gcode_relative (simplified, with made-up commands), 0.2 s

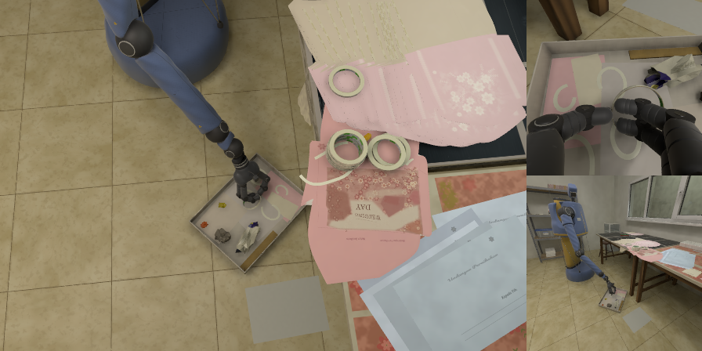R 824 -350 53, 57 -12 -81, -21 -98 0, 3, tips 0 -14 158, 15 10 160, -15 14 160. Camera 1173 -806 1894, -20 28 -94, 78 63 2

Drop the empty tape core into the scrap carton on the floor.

G91 G1 X0.0 Y0.5 Z-1.5 A0.0 B0.0 C0.0 S0.0
